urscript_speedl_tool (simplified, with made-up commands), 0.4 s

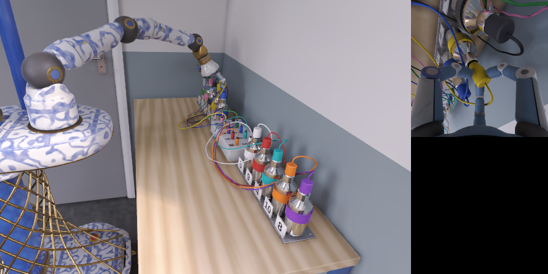R 95 390 1263, 53 85 7, 84 -53 13, 26, tips 0 -22 130, 18 11 131, -16 10 131. Base. Camera 559, 3 47 88, 100 -6 0

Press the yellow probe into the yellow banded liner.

speedl(in_tool([0.001, -0.029, 0.041, 0.00, 0.00, 0.00]), a=5)
rq_move(236)
set_thumb([0.000, 0.000, 0.000])
set_index([0.000, 0.000, 0.000])
set_middle([0.000, 0.000, 0.000])
set_base([0.000, 0.000, 0.000])
